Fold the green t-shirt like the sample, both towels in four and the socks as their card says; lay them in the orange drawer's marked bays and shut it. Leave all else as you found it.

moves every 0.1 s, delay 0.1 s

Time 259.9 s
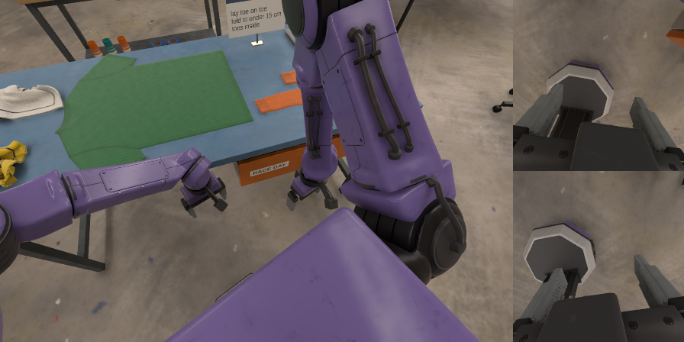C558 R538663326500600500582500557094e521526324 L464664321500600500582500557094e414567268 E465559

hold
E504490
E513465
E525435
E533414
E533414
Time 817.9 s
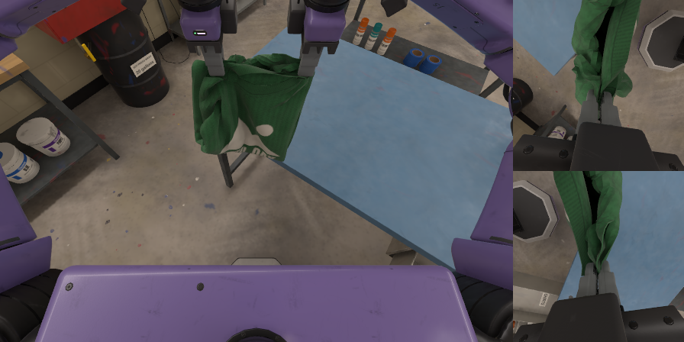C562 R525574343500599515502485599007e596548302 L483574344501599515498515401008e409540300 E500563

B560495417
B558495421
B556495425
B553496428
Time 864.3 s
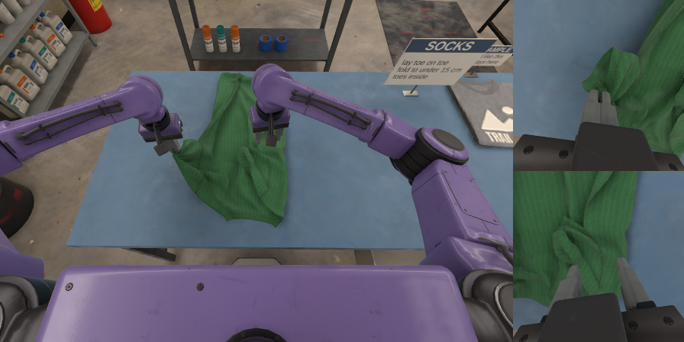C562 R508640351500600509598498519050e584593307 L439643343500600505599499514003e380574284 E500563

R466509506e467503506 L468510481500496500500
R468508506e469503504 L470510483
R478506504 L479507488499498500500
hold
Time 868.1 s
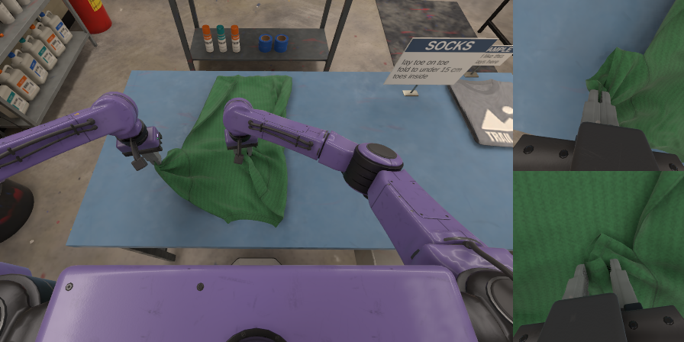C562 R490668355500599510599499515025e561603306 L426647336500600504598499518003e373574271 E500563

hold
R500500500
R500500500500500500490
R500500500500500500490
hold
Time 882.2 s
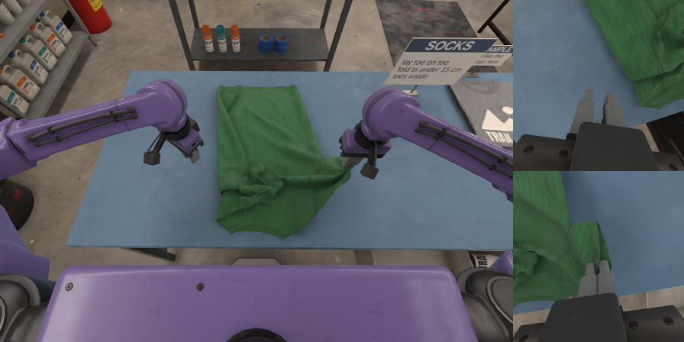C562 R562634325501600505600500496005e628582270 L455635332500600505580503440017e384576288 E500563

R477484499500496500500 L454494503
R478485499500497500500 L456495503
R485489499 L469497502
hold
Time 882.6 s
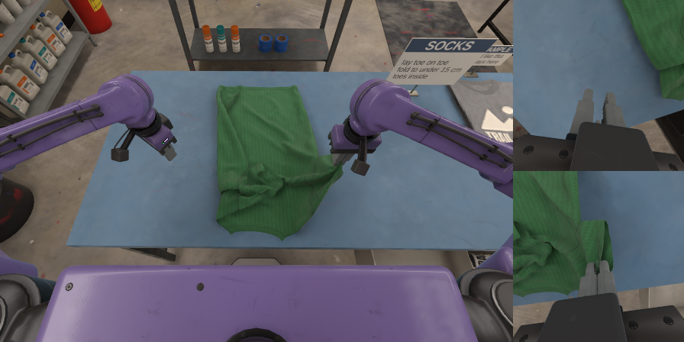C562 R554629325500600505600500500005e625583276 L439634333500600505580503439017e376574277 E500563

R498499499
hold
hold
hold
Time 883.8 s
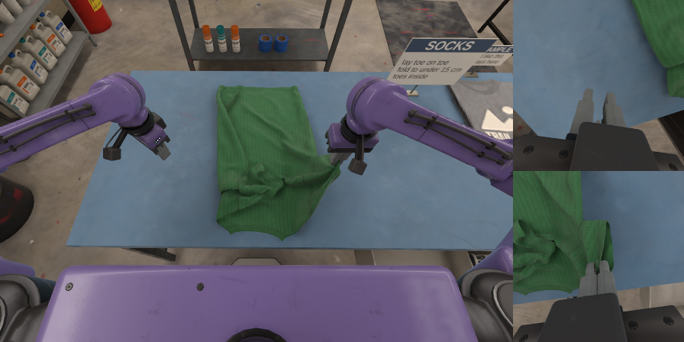C562 R553628325500600505600500501005e624582278 L436633334500600505580503440017e375574275 E500563

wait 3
R489503500500497500500
R478505500500494500500
R468507500500492499500e481511524
R466507501500492499500e478512525 L499500500
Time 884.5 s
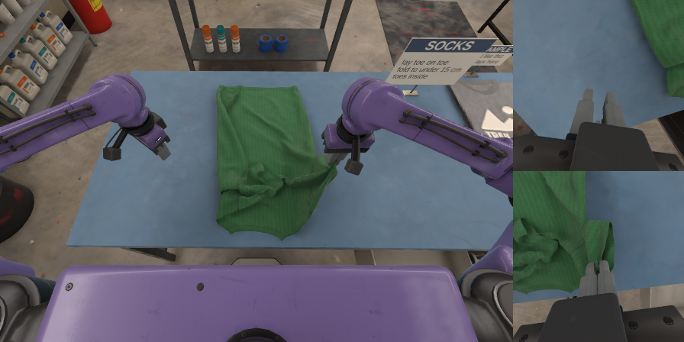C562 R549629325500600505600500504005e622583281 L436633334500600505580503440017e374574275 E500563

R466507501500493499500e477512524
R467507500500493500500e477510522
R467511500500492500500e476512520
R466515500500491500500e474514519
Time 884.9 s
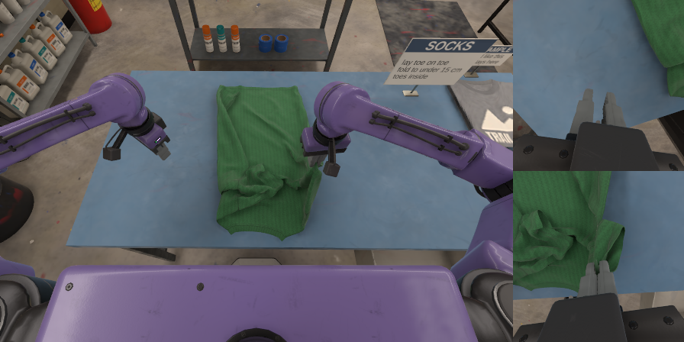C562 R538632325501600505599499513005e614587289 L436633334500600505580503440017e375574274 E500563

R464518501500490500500e471515519
R464519501500490500500e471516517
R464519501501490500500e471516515
R465519501501490500500e470516513
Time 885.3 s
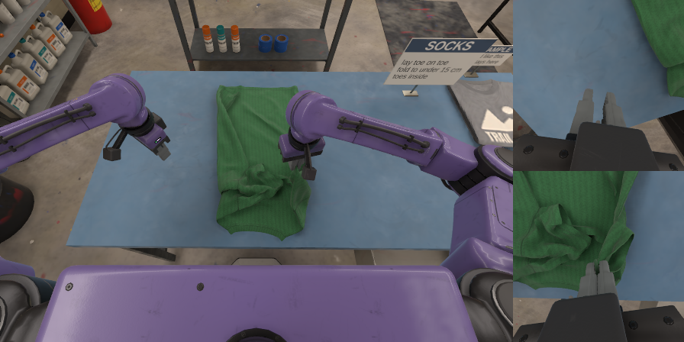C562 R526637326501600504597498524005e604592296 L436634334500600505580503440017e375574274 E500563

R466520501501490500500e471515511
R468521502500491500500e471517508
R469523502500491500500
R469523503500490500500
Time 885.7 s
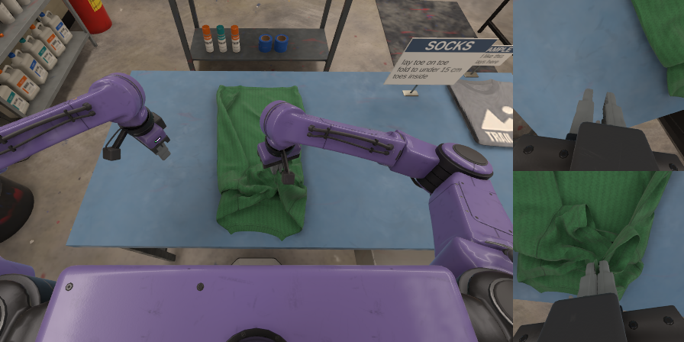C562 R513644326501600505594498535005e593597301 L436633334500600505580503440017e375574275 E500563

R469524502500490500500
R469523503501490500500e471518501
R471525503501490500500
R471527503501489500500
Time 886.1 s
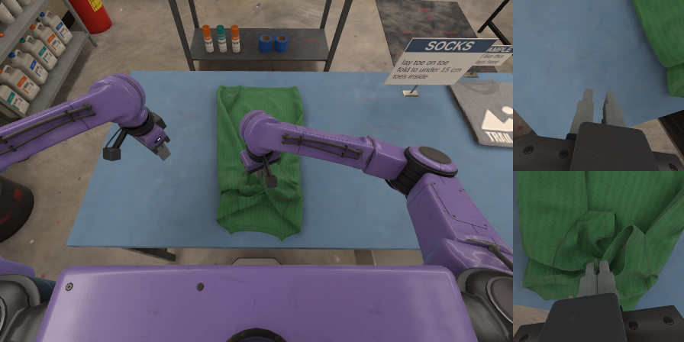C562 R503653327501600505589497545005e583603303 L436634334500600505580503440017e375574274 E500563

R472528503500489500500
R474527503500489500500e473514497
R482518503500492501500
R491509501
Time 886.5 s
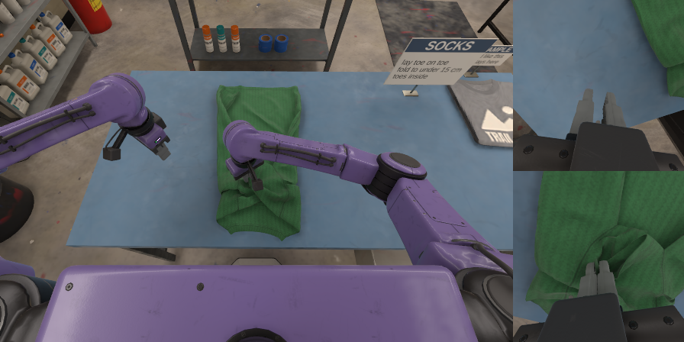C562 R493662329501600505582497556005e573608302 L436633334500600505580503440017e375574274 E500563

R498502501
hold
hold
hold
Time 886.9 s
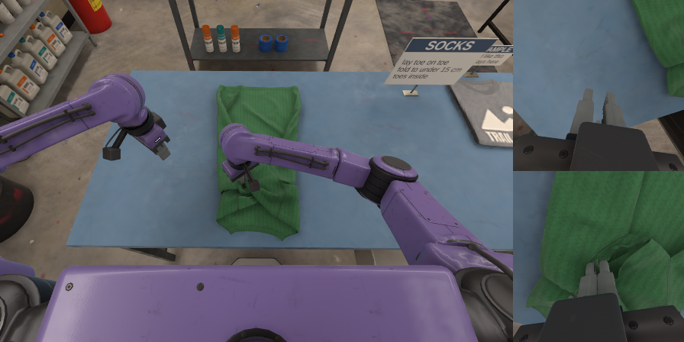C562 R490665329500600505580497560005e571609302 L436633334500600505580503440017e374574275 E500563

hold
hold
R500503500 L498505485500504500493
R500506500500500500510 L496509473500507500500
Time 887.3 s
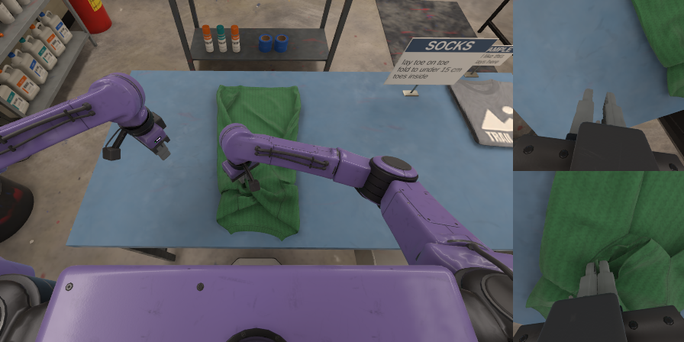C562 R490665329500600505580497560005e571609302 L436633334500600505580503440017e375574274 E500563

R498506498500500500507 L496508474500507500500
R496503496500500500509 L498503486
R495500496 L500501496
R495500497
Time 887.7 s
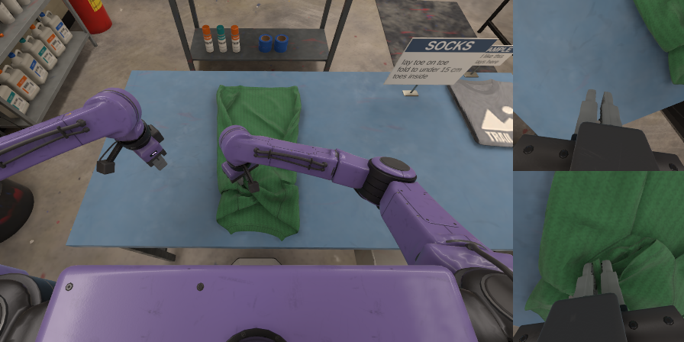C562 R490666329500600505580497560020e570610302 L435636326500600505575503434009e372574269 E500563

R494499496
R493497494
R492495493
R492494493e493500500 L500500497500500500503
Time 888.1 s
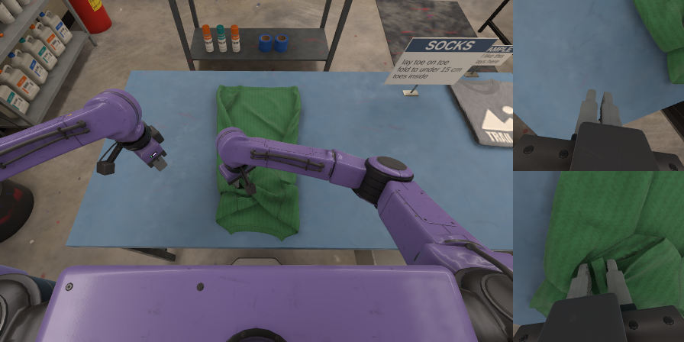C562 R488666327500600505580497559024e568609301 L435636326500600505575503434009e372574268 E500563

R494487495e495498501 L501507488499504500503
R496479497e497493504 L503514477499508501495
R498473499e499489507 L504520467498511501500
R498473501500499500493e498487508 L506520465499511501500
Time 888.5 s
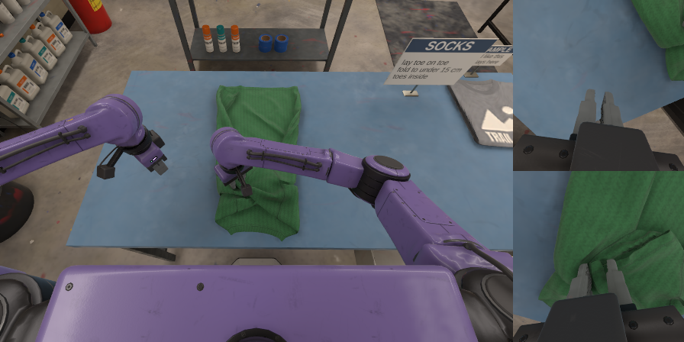C562 R485662325500600505580497559024e567609302 L436638323500600504572503431005e371574267 E500563

R494482514500495499500e491490506 L515519472498510500500
R490492530500491499492e482493505 L525517480498508500500
R487501542500488499500e475496503 L533517487498507500500
R486504546500487500496e473495502 L536516489499507500495
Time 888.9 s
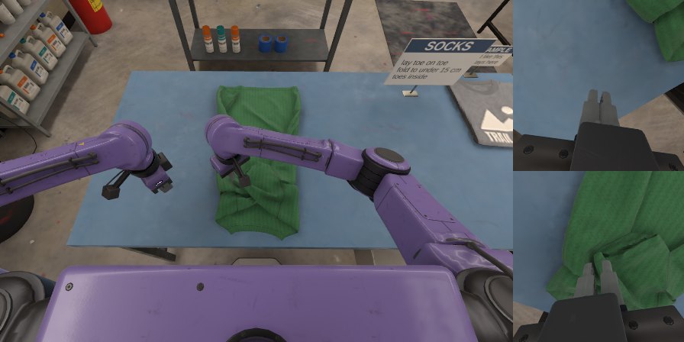C562 R484655330500600505577497563012e564605305 L440645313500600502563502423005e371576267 E500563

R486504546500486500500e470493501 L536516489499507500500e516516529
R486503545501486500494e467490501 L536515487499507500500
R486503545501486500500e463487501 L536515487499507500500
R486504543501487500500e461485499 L536516489499507499500
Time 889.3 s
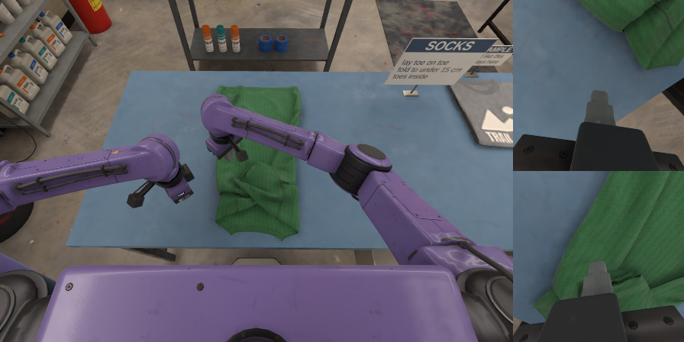C562 R479656345500600504566497575000e553603305 L452651308499600501557501418000e376581276 E500563

R490510532501491500500 L537518493499505499500
R493516518 L538519498
R496520508 L539520501
R497520504 L538520502e532519526
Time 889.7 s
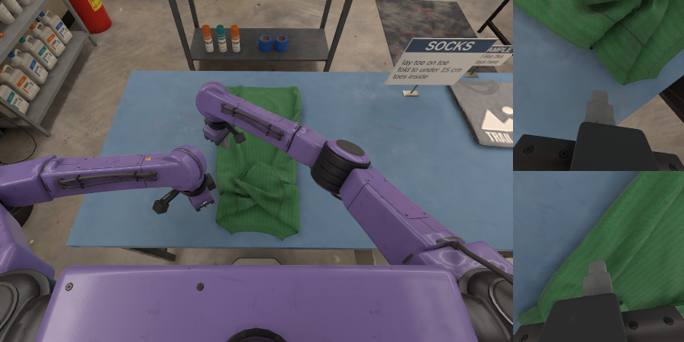C562 R475660357500600504557497582000e542598304 L466657305500600499551500414000e385587287 E500563

R499518502 L527520501e524517516
R499515501 L514518501e513514506
R499513500 L504517500e505510500
R499513500 L500517500e502508498
